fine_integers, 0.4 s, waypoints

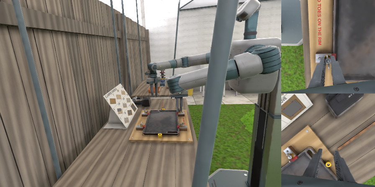R 665 -364 933, 0 0 -100, -71 -70 0, 35. L 451 -206 849, 0 0 -100, 99 16 0, 16. Base. Camera 487 1111 1372, 20 -94 -27, -98 -18 -8
66528,-36362,93341,28939,-12141,-41,3516,45118,-20587,84871,20315,23931,-28,1587,0,0,0

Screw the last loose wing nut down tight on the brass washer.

66532,-36351,93333,28942,-12142,-43,3516,45120,-20510,84832,25164,18812,-26,3987,-17,-4,1
